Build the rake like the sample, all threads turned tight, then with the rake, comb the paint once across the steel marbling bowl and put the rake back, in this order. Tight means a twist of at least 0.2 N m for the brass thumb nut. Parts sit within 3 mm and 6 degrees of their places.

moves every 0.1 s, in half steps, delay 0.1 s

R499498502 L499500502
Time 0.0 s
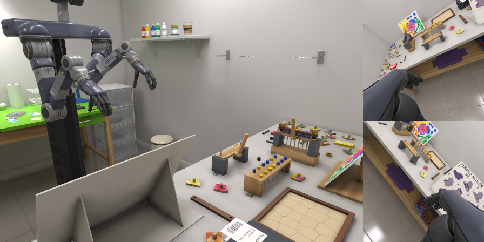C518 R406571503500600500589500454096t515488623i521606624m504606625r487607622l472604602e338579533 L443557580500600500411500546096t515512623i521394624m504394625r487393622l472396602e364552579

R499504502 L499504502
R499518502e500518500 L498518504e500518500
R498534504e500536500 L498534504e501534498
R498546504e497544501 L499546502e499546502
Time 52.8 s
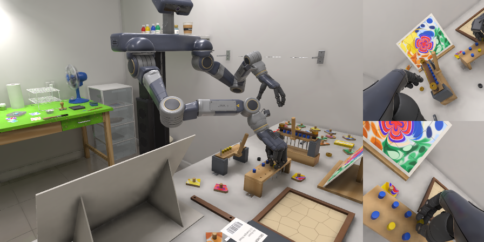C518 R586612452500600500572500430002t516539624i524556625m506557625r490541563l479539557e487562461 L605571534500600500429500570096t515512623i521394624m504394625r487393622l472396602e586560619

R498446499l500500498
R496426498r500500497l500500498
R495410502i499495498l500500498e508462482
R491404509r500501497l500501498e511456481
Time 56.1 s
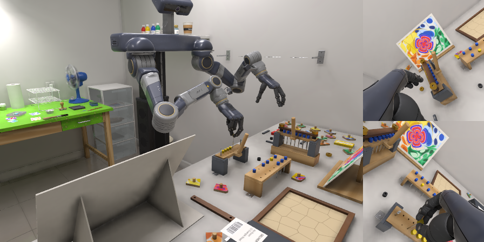C518 R555598494500600500572500430002t516539624i524556625m506557625r490542556l478541551e480568461 L605571534500600500429500570096t515512623i521394624m504394625r487393622l472396602e586560619

R495544506e485514504
R496548505e485514504
R497542503e485514504
R497532503t500509497r500501500l500501500e489512506
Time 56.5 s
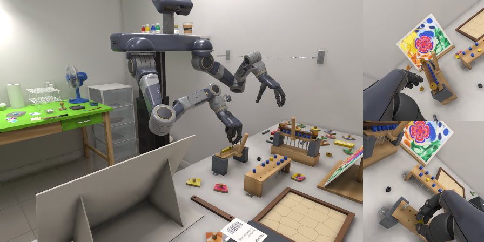C518 R554607495500600500572500430003t516539624i524556625m506557625r490542556l478541551e477571462 L605571534500600500429500570096t515512623i521394624m504394625r487393622l472396602e586560619

R497516501e495506502
hold
hold
hold
Rt500505499i499497499m500497499
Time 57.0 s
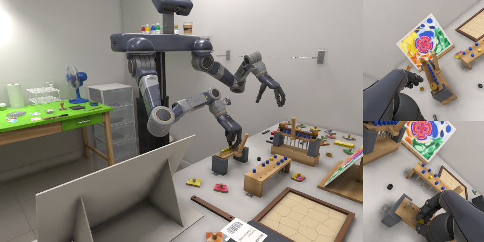C518 R554610495500600500572500430003t515539624i524556625m506557625r490543556l478542551e477572462 L605570534500600500429500570096t515512623i521394624m504394625r487393622l472396602e586560619

R497496501t501500500i500500501m500499500
R497488501t500499500i500502500m500502500
R497478501t500497500i500503500m500503500
R497458501t500497499i500503499m500504499
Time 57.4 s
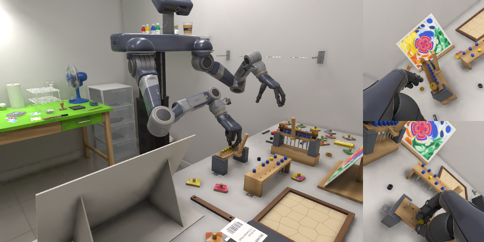C518 R554607495500600500572500430007t516537625i524558625m506559625r490543556l478542551e477571462 L605570534500600500429500570096t515512623i521394624m504394625r487393622l472396602e586560619

R498436499i500503500m500503500
R502414496t500497500m500501500r500499502l501499502e532464488
R510406492r500497504l500499502e540454485
R533422471r500498506l501498505e537454486
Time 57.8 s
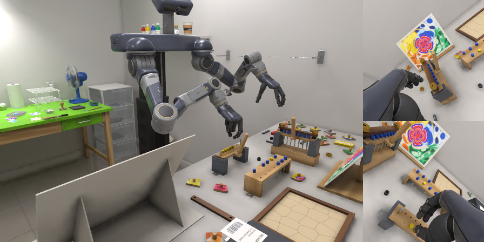C518 R555590494500600500572500430013t516534624i524561625m506562625r490541558l478541552e484564460 L605570534500600500429500570096t515512623i521394624m504394625r487393622l472396602e586560619

R558448449r500499504l500499503e529460489
R575474437l501498505e523466493
R581492431t500499500r500500502l500499504e521472496
R582502430r500500502l501499503e523476502
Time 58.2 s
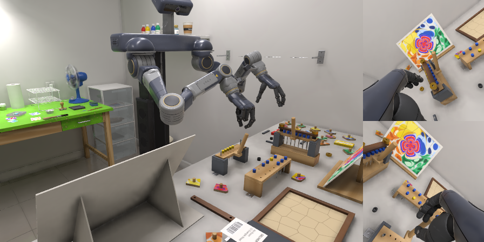C518 R569584484499600500572500430013t515533624i524561625m506561625r490540562l479539557e490556458 L606570534500600500429500570096t515512623i521394624m504394625r487393622l472396602e586560619

R579508432r500500502l500500502e526478505
R569532439r500500502e522490510
R558560449r500500502
R534584469
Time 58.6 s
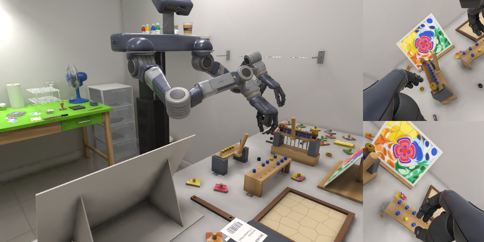C518 R585588470499600500572501430014t515532624i524561625m506561625r490540565l478539560e495554461 L606571534500600500429500570096t515512623i521394624m504394625r487393622l472396602e586560619

R510594487
R499584497
R496564500e493522510
R497546501
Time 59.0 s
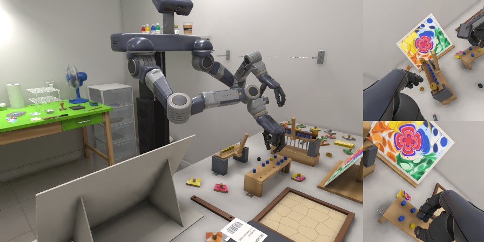C518 R589607467500600500572500431014t515532624i524561625m506561625r490540566l478539560e493561464 L605570534500600500429500570096t515512623i521394624m504394625r487393622l472396602e586560619

R496534498
R497518501
hold
hold
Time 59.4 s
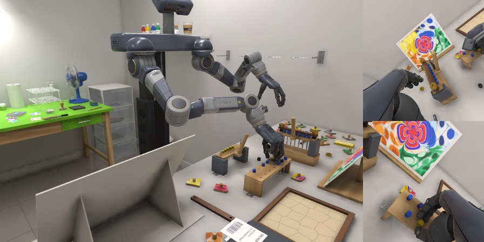C518 R589612467500600500572500430014t515532624i524561625m506561625r490540566l478539560e493562465 L605571534500600500429500570096t515512623i521394624m504394625r487393622l472396602e586560619

hold
Rt500505500i499495500m500496500
R496500498
Ri500494500m500496500
Rt500504500i500494500m500496500
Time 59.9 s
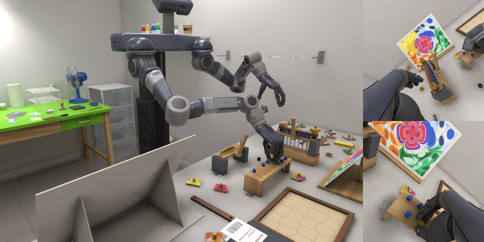C518 R589612467500600500572500430006t516536624i524556626m506558625r490540566l478539560e493562465 L605571534500600500429500570096t515512623i521394624m504394625r487393622l472396602e586560619

Rt499499500i500494500m500501500
Rt500504499i499499499m500499499
Rt501508497i499499498m500497498r500500498l501500498
Rt501510497r500500497
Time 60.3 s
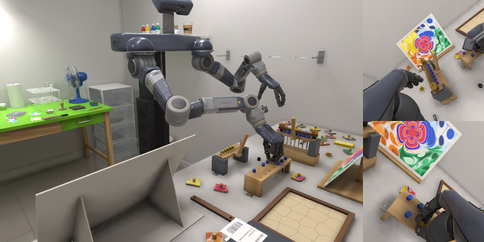C518 R589612467500600500572500430004t515537624i523554625m507558625r490540565l479539559e493562465 L605571534500600500429500570096t515512623i521394624m504394625r487393622l472396602e586560619

R497488501t501508498i500498499l501500497
R497468501i499497499m499495498r500500497
R497444501i499496499r500500497l501500497
R497424501r500500497e509468484
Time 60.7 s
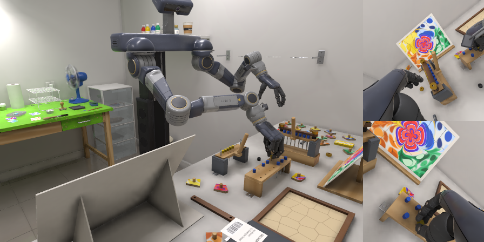C518 R589606467500600500572500430003t516538624i523554625m506558625r490540562l479539556e493561464 L606571534500600500429500570096t515512623i521394624m504394625r487393622l472396602e586560619

R495410502e512460483
R490402507t500507497r500500497l500500498e511460485
R473416525e505474489
R447448549e490494489
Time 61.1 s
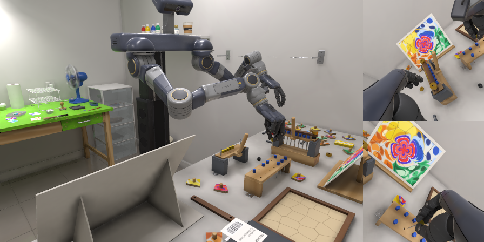C518 R585586471500600500572500430002t516538624i523553625m506558625r491540558l479539553e495553460 L606571534499600500429500570096t515512623i521394624m504394625r487393622l472396602e586560619

R431474565t500508497m500495498r499501499l500501499e482510492
R424492571t500509497m500494498r499501499l500501499e481520498
R423500573t500510497i499497499l500501499e484524502
R422502575r500501499l500501499e489524506
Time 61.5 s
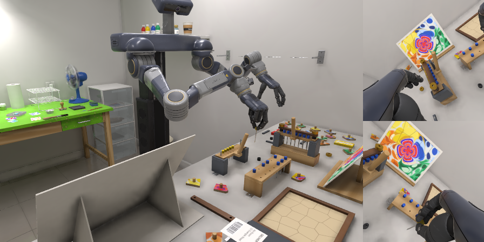C518 R571584484501600499572499430002t516538624i523553625m506558625r490541557l479540552e491557459 L605570534500600500429500570096t515512623i521394624m504394625r487393622l472396602e586560619

R429510569e491524509
R441528559m500493497r500502499l500501499e489528510
R458542540
R479544517
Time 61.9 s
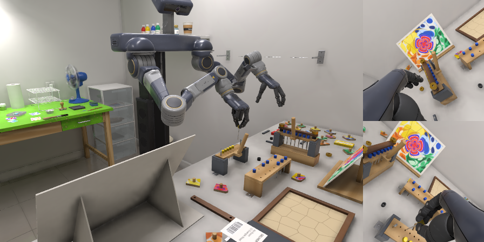C518 R558590497500600499572499430002t516539624i523553625m506558625r490542556l478542551e488563461 L605571534500600500429500570096t515512623i521394624m504394625r487393622l472396602e586560619

R494534504
R497518501
hold
Rt499509497
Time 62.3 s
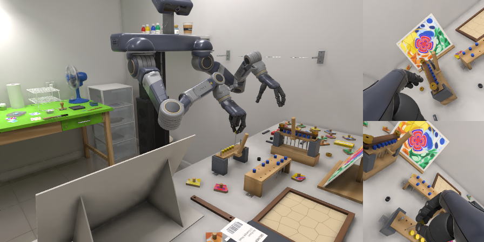C518 R558594497500600500572500430002t516539624i523553625m506558625r490543556l478542551e486565462 L606571534500600500429500570096t515512623i521394624m504394625r487393622l472396602e586560619

hold
R498500499
R499502497
R498504499
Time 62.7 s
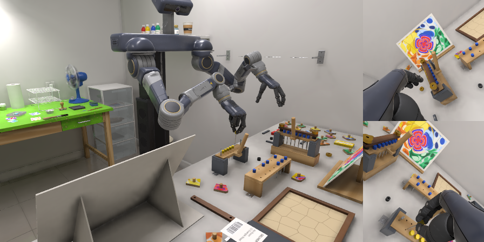C518 R558594497500600500572500430002t516539624i523553625m506558625r490543556l478542551e486565462 L605571534500600500429500570096t515512623i521394624m504394625r487393622l472396602e586560619

R497508501
R497510501
R498508499
R498506499
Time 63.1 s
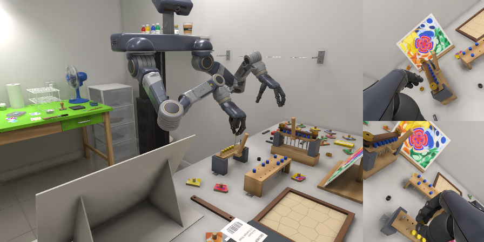C518 R558596497500600500572500430002t516539624i523553625m506558625r490543556l478542551e485566462 L605571534500600500429500570096t515512623i521394624m504394625r487393622l472396602e586560619

hold
hold
hold
R494514504
R493530506
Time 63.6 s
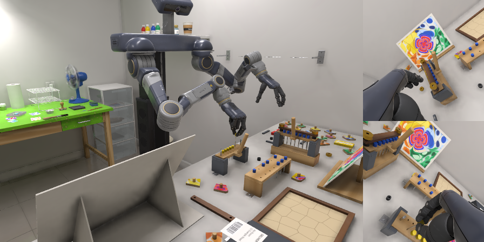C518 R558597497500600500572500430002t516539624i523553625m506558625r490543556l478542551e485567463 L605571534500600500429500570096t515512623i521394624m504394625r487393622l472396602e586560619

R493544506e485514504
R496550505e483514503
R497544503e485516504
R497532501e489512504
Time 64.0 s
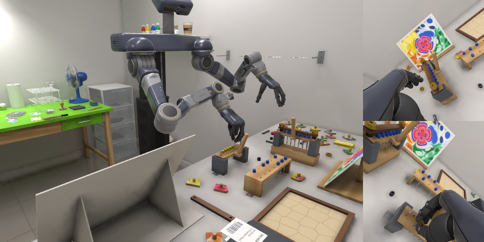C518 R558607498500600500572500430002t516538624i523553625m506558625r490543556l478542551e482570464 L605571534500600500429500570096t515512623i521394624m504394625r487393622l472396602e586560619

R496516500t498509497m500493496
hold
hold
Rt499507498i500498500m500494498
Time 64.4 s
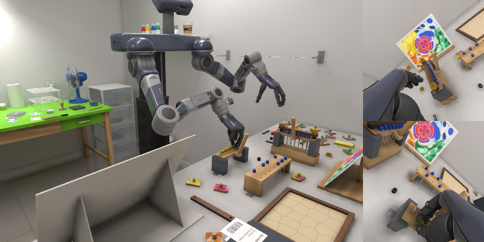C518 R558610498500600500572500430002t515538624i523553625m506558625r490543556l478542551e481571464 L606571534500600500429500570096t515512623i521394624m504394625r487393622l472396602e586560619

R497496501t500502499i500499499m500498499
R497488501t500499500i500501500m500501500
R497478501t500498500i500503500m500502500
R497458501t500497500i500504500m500503500
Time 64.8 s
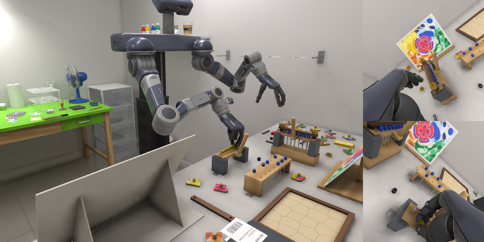C518 R558608498500600500572500430005t515537624i523554625m506559625r490543556l478542551e482570464 L605571534500600500429500570096t515512623i521394624m504394625r487393622l472396602e586560619

R498438499t500497500i500504500m500503500
R498418495500502500500i500503500e527466488
R499408487500504500500t500498500i500504500m500499500r500498503l500499504e530458483
R502422457500510500500m500499500r500498506l500499503e515464481
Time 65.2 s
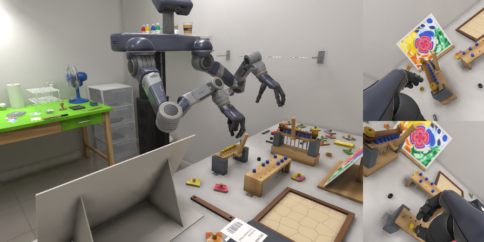C518 R558593497500600500571500430012t515534624i523558625m506562625r490542556l478542551e487564462 L605570534500600500429500570096t515512623i521394624m504394625r487393622l472396602e586560619

R506448424500518500500r500498505l501498506e495474478
R510472401500524500500e477482474
R508490394500526500500r500500502l500500503e474488480
R508498394500526500500r500500502l500500502e475492482
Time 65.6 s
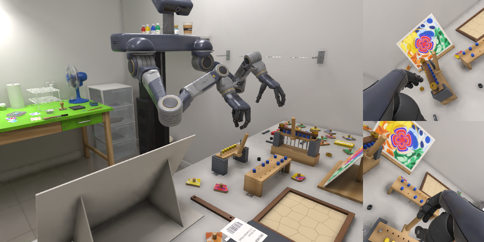C518 R560584480500600500561500420013t515533624i523561625m506561625r490540562l479539557e484559457 L605570534500600500429500570096t515512623i521394624m504394625r487393622l472396602e586560619

R510500395500526500500r500500502e481490485
R510502395498526499500r500500502e486488487
R509508397498526499500r500500502l501500501e490490489
R508532409499522497500r500500502e491502496
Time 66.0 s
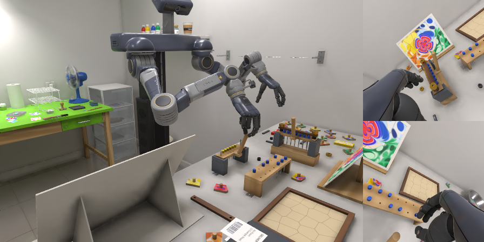C518 R563584457499600500544500410013t515533624i523561625m506561625r490540564l478539559e481557454 L605571534500600500429500570096t515512623i521394624m504394625r487393622l472396602e586560619

R507560426499518497500e489516504
R502582457498512499500e488528512
R498590484e488536517
R498580499e488532517
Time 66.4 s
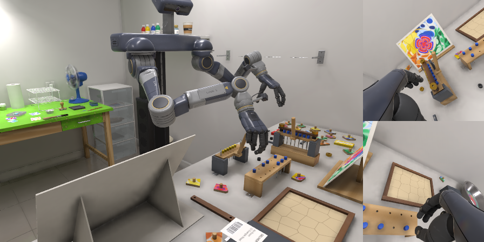C518 R564598443500600500533500406013t515533624i523561625m506561625r490540566l479539560e478562456 L605570533500600500429500570096t515512623i521394624m504394625r487393622l472396602e586560619

R498560504e492524512
R497544503e496516509
R497532501
R497516501
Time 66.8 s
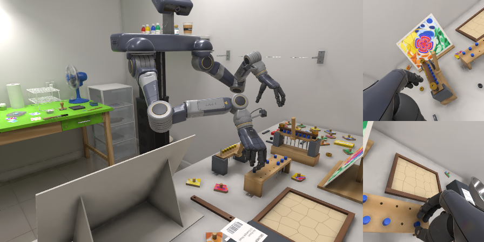C518 R564611443500600499533500406013t515533624i523561625m506561625r490540566l479539560e477566458 L605570534500600500429500570096t515512623i521394624m504394625r487393622l472396602e586560619

hold
hold
hold
Rt500504500i500497500m500495500
hold
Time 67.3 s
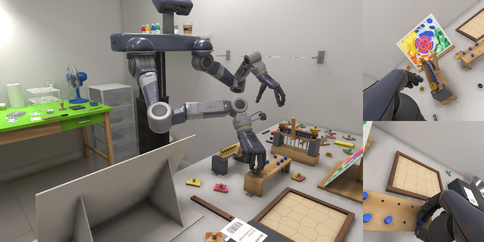C518 R564612444500600499533499406013t515533624i523561625m506561625r490540566l479539560e477567458 L605571534500600500429500570096t515512623i521394624m504394625r487393622l472396602e586560619

Rt500504500i500497500m500495500
Rt500504500i500496500m500495500
Rt500499500m499500500
Rt500501499i500501500m500499499
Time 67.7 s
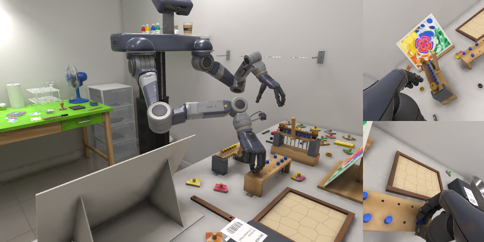C518 R564612444500600499533499406006t515536625i524557625m506556626r490540566l479539560e477567458 L605570534500600500429500570096t515512623i521394624m504394625r487393622l472396602e586560619

Rt501506498i499499499m500498498r500500499l500500499
Rt501510497i499498499m500496498r500500497l500500497
R497490501t501508498
R497470501r500500497
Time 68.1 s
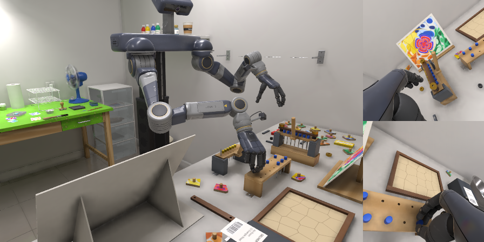C518 R564612444500600499533500406004t515538624i523558625m506555625r490540564l479539558e477567458 L605571534500600500429500570096t515512623i521394624m504394625r487393622l472396602e586560619

R498444499i499496499r500500497l501500498
R498422499t500506498l501501498
R498410505r500500497l501501498e515462482
R494402513r500500497l500500498e517456481
